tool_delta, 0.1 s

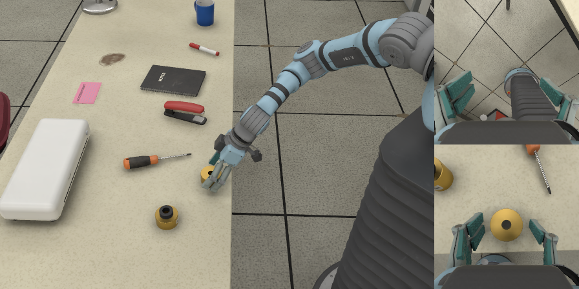R -11 923 866, -47 88 3, 7 0 100, 88. L 313 712 166, 0 100 0, -68 0 73, 120. Camera 951, 0 68 73, 100 0 0

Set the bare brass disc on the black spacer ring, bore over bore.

R500500500500500500460 L500500500
